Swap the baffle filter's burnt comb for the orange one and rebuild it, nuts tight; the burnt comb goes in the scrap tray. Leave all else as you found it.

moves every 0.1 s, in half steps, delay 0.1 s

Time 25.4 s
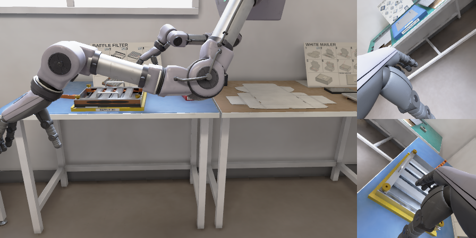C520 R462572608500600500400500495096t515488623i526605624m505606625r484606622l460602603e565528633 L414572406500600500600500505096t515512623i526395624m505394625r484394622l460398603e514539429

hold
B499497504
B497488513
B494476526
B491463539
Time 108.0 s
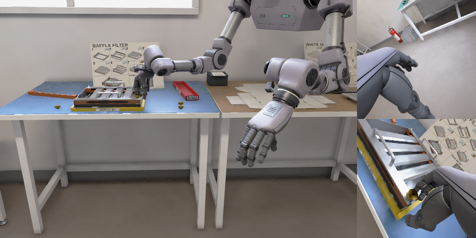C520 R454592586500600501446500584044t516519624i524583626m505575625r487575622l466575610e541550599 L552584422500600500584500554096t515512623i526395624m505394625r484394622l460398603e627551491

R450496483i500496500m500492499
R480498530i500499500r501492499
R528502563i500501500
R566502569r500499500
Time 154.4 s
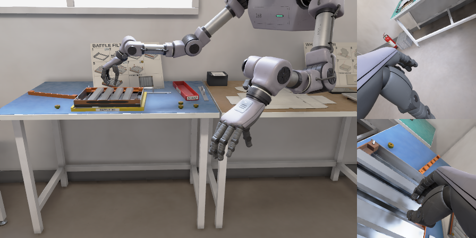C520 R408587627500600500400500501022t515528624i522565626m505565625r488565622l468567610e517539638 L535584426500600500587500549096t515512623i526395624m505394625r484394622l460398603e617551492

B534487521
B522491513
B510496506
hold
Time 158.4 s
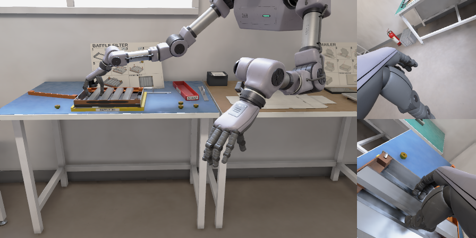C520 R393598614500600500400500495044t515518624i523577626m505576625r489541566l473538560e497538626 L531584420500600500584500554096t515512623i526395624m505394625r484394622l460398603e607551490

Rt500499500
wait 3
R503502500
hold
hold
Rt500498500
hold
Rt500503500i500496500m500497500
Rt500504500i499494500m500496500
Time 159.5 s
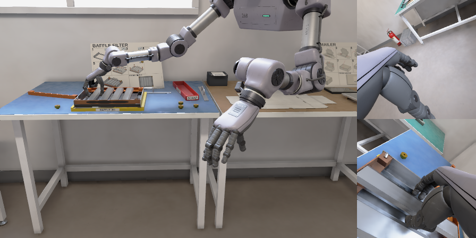C520 R393598613500600500400500495043t515518624i523576626m505576625r489541566l473538560e497539626 L531584420500600500584500554096t515512623i526395624m505394625r484394622l460398603e607551490

Rt500504500m500496500
Rt500499500m500496500
Rt500503500m500499500l500500499
Rt501508499i500496499m500498499r500500498l500500498
Rt501514498i500494499m500496499r500500497l500500497
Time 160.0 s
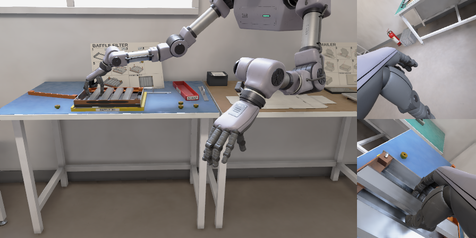C520 R393598613500600500400500495038t515520624i523572626m505572625r489541566l473538559e497539626 L531584420500600500584500554096t515512623i526395624m505394625r484394622l460398603e607551490

hold
R500494500t501513498i499492499m500494499r500500497l500500498
R500486500i499492498r500500497l500500498
R499476502m500494498l500500498
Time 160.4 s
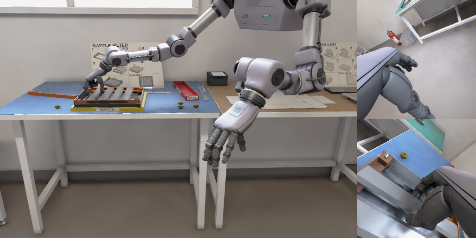C520 R394597613500600500400500495036t515521625i523572626m505572625r489541562l473538556e498539626 L531584420500600500584500554096t515512623i526395624m505394625r484394622l460398603e607551490

R499470502t501513497r500500497l500500498
R509460502
R526450502r500501497l500501498
R554456505
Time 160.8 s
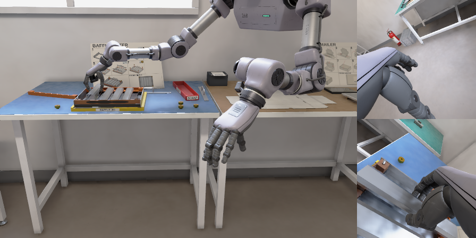C520 R395590614500600500400500495035t515521624i523571625m505572625r488541559l473538554e499540628 L531584420500600500584500554096t515512623i526395624m505394625r484394622l460398603e607551490

R581474506
R601490506r500501498l500501498
R605498506
R607500508
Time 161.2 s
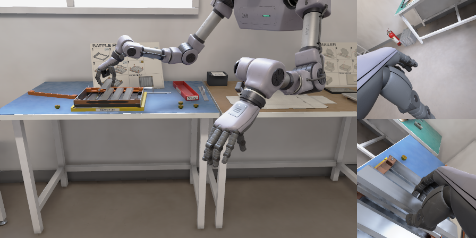C520 R412585615499600500400499496035t515521624i523571625m505572625r488542556l472539552e511550639 L531584420500600500584500554096t515512623i526395624m505394625r484394622l460398603e607551490

R606500509
R606502509
R607502508
R605504506
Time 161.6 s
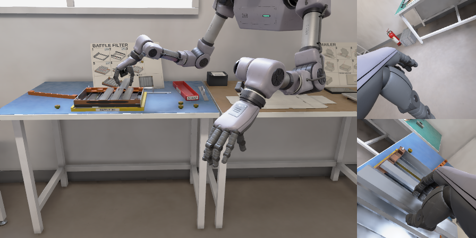C520 R435585616499600500400499496035t515521624i523571625m505572625r488542556l472540551e528557652 L531584420500600500584500554096t515512623i526395624m505394625r484394622l460398603e607551490

R602506507
R602516507
R604526508
R591544506
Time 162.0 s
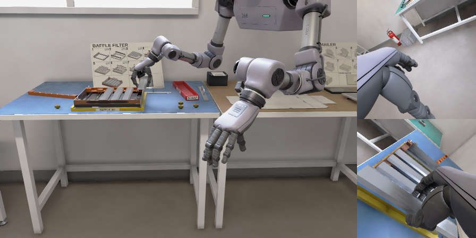C520 R456587618499600500400499495035t515521624i523571625m505572625r488542556l472540551e546560659 L531584420500600500584500554096t515512623i526395624m505394625r484394622l460398603e607551490

R572562504
R545570504
R520566503
R504554501
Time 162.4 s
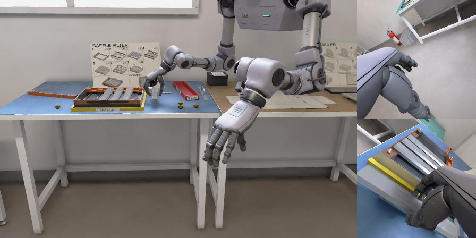C520 R470599618500600500400500495035t515521624i523571625m505572625r488542556l472540551e564562659 L531584420500600500584500554096t515512623i526395624m505394625r484394622l460398603e607551490

R500538500
R498520499
R500508500
hold
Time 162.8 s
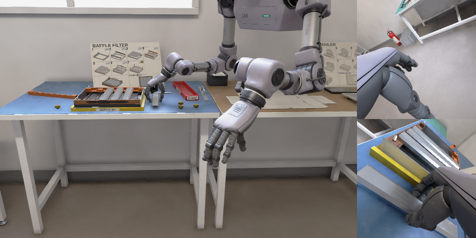C520 R470606618500600500400500495035t514521624i523571625m505572625r488542556l472540551e567562657 L531584420500600500584500554096t515512623i526395624m505394625r484394622l460398603e607551490

hold
Rt501507499i500497499m500497499
Rt500499500i500499500m500499500
Ri500501500m500501500
Rt500499500
Rt500499500i500501500m500501500
Ri500502500m500501500
Rt500495500i501506500m500505500
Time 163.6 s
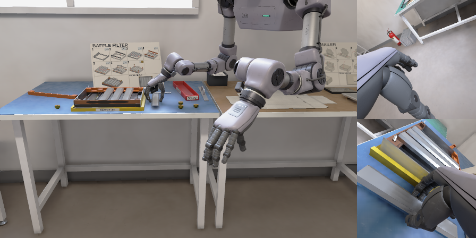C520 R470607618500600500400500495038t514519624i523572625m505573625r488542556l472540551e567562657 L531584420500600500584500554096t515512623i526395624m505394625r484394622l460398603e607551490

Rt500495500i501507500r500498505l500499504
Rt500495500m500503500r500497506
Rt501496500i500504500r500498507l500499505
R498494499m500502500r500500505l500499504
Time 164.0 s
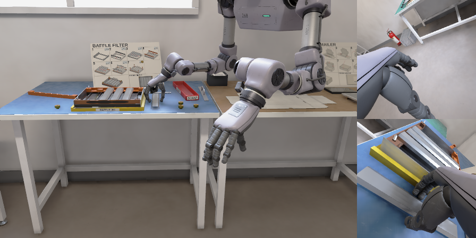C520 R470607618500600500400500495047t514516624i523578625m505577625r489540560l473539554e567562658 L531584420500600500584500554096t515512623i526395624m505394625r484394622l460398603e607551490

R500482500t501499500r500500504l500499504
R498464499t500501500i500499500
R500446500t500502500i500498500
R483436500m500499500
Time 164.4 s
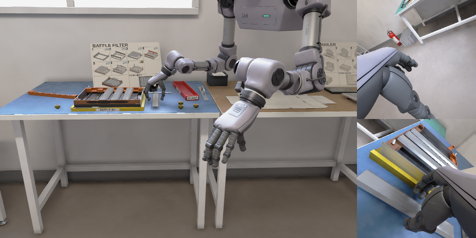C520 R470603618500600500400500495051t515513624i524580625m505578625r489540565l473538559e566562658 L531584420500600500584500554096t515512623i526395624m505394625r484394622l460398603e607551490

R454438498
R425452494i500499500
R406472492
R399490492
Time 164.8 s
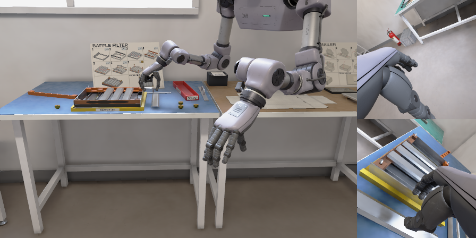C520 R461591618500600500400500495048t515515624i523578625m505578625r489540566l473538559e554561660 L531584421500600500584500554096t515512623i526395624m505394625r484394622l460398603e607551490

R396498492
R396500492
R396500492
R398500493
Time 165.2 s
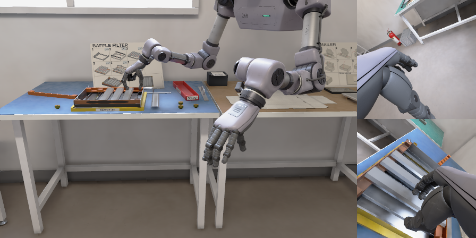C520 R440590616501600500400501495048t515515624i523578625m505578625r489540566l473538559e535559654 L531584420500600500584500554096t515512623i526395624m505394625r484394622l460398603e607551490

R395500494
R402500491
R413500492
R432504494
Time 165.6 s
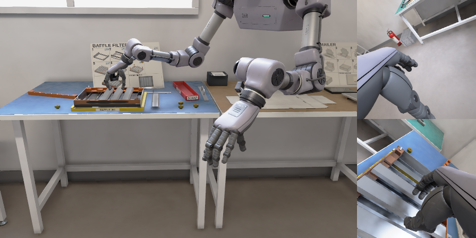C520 R418589615501600500400501495048t515515624i523578625m505578625r489540566l473538559e518554644 L531584420500600500584500554096t515512623i526395624m505394625r484394622l460398603e607551490

R454510495
R475512496
R491508498
hold
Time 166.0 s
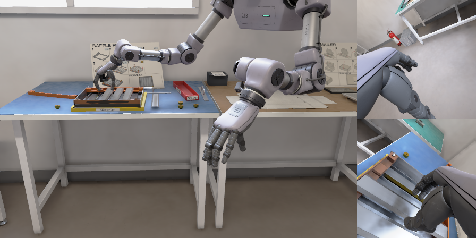C520 R407591614501600500400501495048t515515624i523578625m505577625r489540566l473538559e510549637 L531584420500600500584500554096t515512623i526395624m505394625r484394622l460398603e607551490

hold
hold
R503510500
R503520500t500505500i500498500m500498500
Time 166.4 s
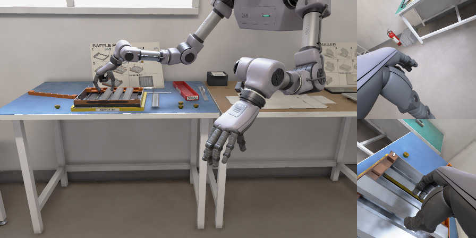C520 R407591614500600500400500495048t515515624i523578625m505577625r489540566l473538559e510549637 L531584420500600500584500554096t515512623i526395624m505394625r484394622l460398603e607551490

R503526500t500501500i500499500m500499500
R502526501t500502500i500499500m500499500
R500522500
R500518500
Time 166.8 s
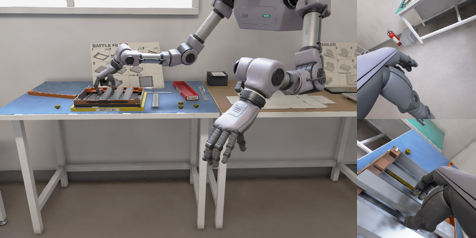C520 R407596614500600500400500495044t516518624i523577625m505576625r489540566l473538559e510550636 L531584420500600500584500554096t515512623i526395624m505394625r484394622l460398603e607551490

R500510500t499499500
Rt499498500
hold
Rt499497500
Rt499500500i500499500m500499500
Rt500503500i500495500m500496500
Rt500504500m500496500
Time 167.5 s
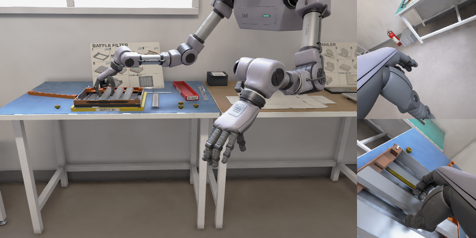C520 R407598614500600500400500495042t515519624i523577625m505576625r489540566l473538559e510550635 L531584420500600500584500554096t515512623i526395624m505394625r484394622l460398603e607551490

Rt500500501i500495500m500496500
Rt500501500i500499500m500499500
Rt500506499i500498499m500498499r500501499l500500499
Rt501512498i500497499m500496499r500500497l500500497
Rt501512497i500495499
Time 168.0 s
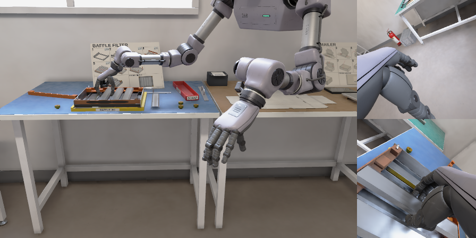C520 R407598614500600500400500495038t515520624i523573625m505573625r489540565l473538559e511550636 L531584420500600500584500554096t515512623i526395624m505394625r484394622l460398603e607551490

R500498500t501512498i500494500m500494499r500500497
R500490500r500500497l500500498
R500480500i499493499l500500498
R500470500r500500497l500500498
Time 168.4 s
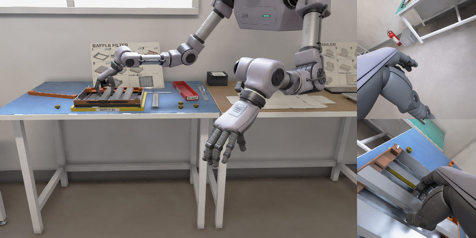C520 R407597614500600500400500495036t515522624i523573626m505573625r489540561l473538556e511550636 L531584420500600500584500554096t515512623i526395624m505394625r484394622l460398603e607551490

R503462500m500494498l500501498
R524454501i500494499r500501497l500501498
R552450504
R582466507r500501498l500501498
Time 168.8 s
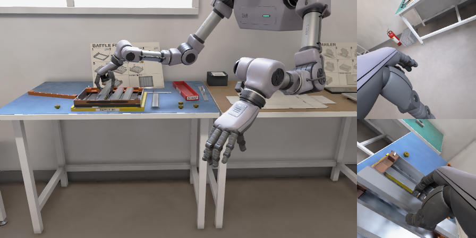C520 R409589614500600500400500495036t515522624i523572625m505572625r489540558l473539553e512551638 L530584420500600500584500554096t515512623i526395624m505394625r484394622l460398603e607551490

R603484510
R611498508
R616500509501498498500r500502499l500501499
R616502509
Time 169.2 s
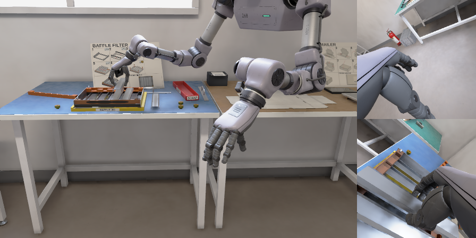C520 R429585616499600500400499495036t515522624i523572625m505572625r488541556l472539551e526557650 L531584420500600500584500554096t515512623i526395624m505394625r484394622l460398603e607551490

R616504509
R614512508
R610520507
R595538506
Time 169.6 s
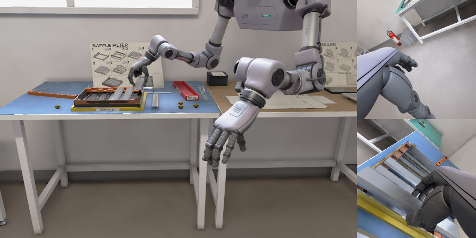C520 R453586617499600501400499495036t515522624i523572625m505572625r488543556l472540551e545560659 L531584420500600500584500554096t515512623i526395624m505394625r484394622l460398603e607551490

R575550506
R543548502
R519540502
R504524501
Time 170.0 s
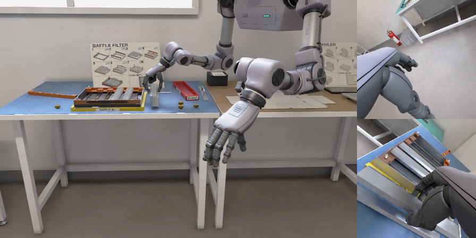C520 R469595618500600501400500495036t515522624i523572625m505572625r488543556l472540551e563561660 L531584420500600500584500554096t515512623i526395624m505394625r484394622l460398603e607551490

hold
hold
hold
hold
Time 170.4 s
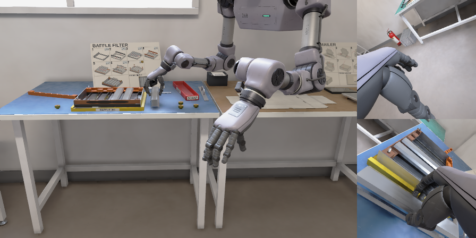C520 R469598619500600501400500495036t515522624i523572625m505572625r488543556l472540551e564561660 L531584420500600500584500554096t515512623i526395624m505394625r484394622l460398603e607551490

hold
hold
R498498499
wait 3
R503510500499500502500
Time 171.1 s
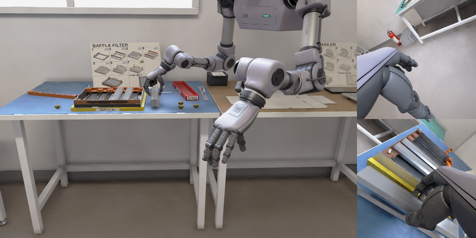C520 R469597618500600501400500495036t515522624i523572625m505572625r488543556l472540551e564561659 L531584420500600500584500554096t515512623i526395624m505394625r484394622l460398603e607551490

R504520501496500502500
R506528499
R503526500
R501520498
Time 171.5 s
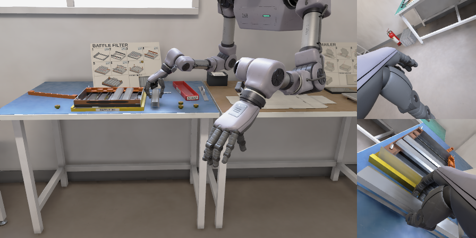C520 R470602618499600499400499495036t515522624i523572625m505572625r488543556l472540551e566561660 L531584421500600500584500554096t515512623i526395624m505394625r484394622l460398603e607551490

R500516500
hold
hold
hold
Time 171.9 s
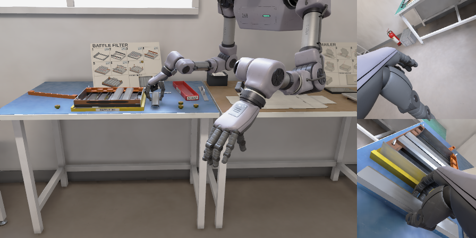C520 R470604618499600499400499495036t515522624i523572625m505572625r488543556l472540551e567562659 L531584420500600500584500554096t515512623i526395624m505394625r484394622l460398603e607551490

Rt501506499i500497499m500497499
Rt500499500i500499500m500499500
Ri500501500m500501500
hold
Rt500500499i500501500m500501500
Rt500499500i500502500m500502500
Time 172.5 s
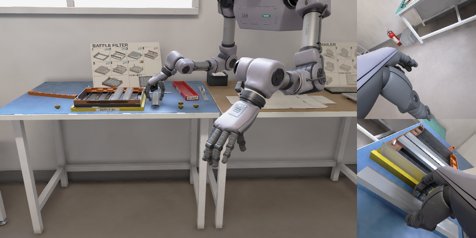C520 R470604618499600499400499495039t515520624i523573625m505574625r488543556l472540551e567562659 L531584420500600500584500554096t515512623i526395624m505394625r484394622l460398603e607551490

Rt500496500i500504500m500504500
hold
R500502500i500503500r500499503l500499503
Ri500501500r500499505l501498505
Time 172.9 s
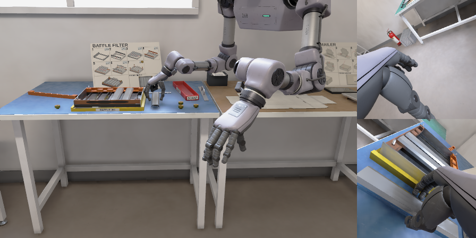C520 R470604618499600499400499495046t515517624i523577626m505577625r488543556l472540551e567562659 L531584420500600500584500554096t515512623i526395624m505394625r484394622l460398603e607551490

R500494500r500499505l501498506
R500480500r500499505l500499505
R494460501r500499505l500499504
R486440499r500499504
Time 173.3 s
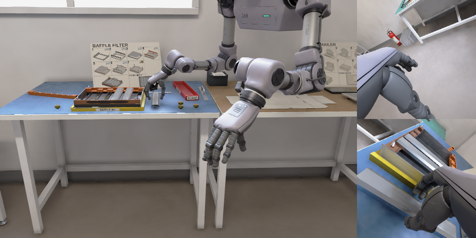C520 R470602618499600499400499495047t515516624i523578626m505578625r489541562l473538558e567561659 L531584420500600500584500554096t515512623i526395624m505394625r484394622l460398603e607551490

R462438497r500499503
R428448493
R400468493
R389484492
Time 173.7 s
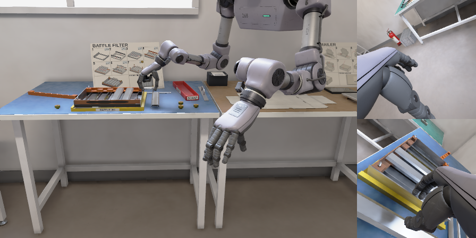C520 R459591617499600499400499495047t515516624i523578626m505578625r489540566l473537559e555561661 L531584420500600500584500554096t515512623i526395624m505394625r484394622l460398603e607551490

R389494492503500500500
R390498490
R394500491
R403500492500502500500
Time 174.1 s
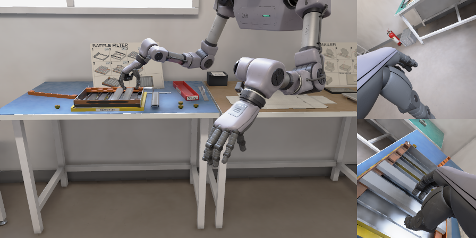C520 R436589616500600500400500495047t515516624i523578626m505578625r489540566l473537559e534559654 L531584420500600500584500554096t515512623i526395624m505394625r484394622l460398603e607551490

R422504494
R446510495
R472512497
R490508500
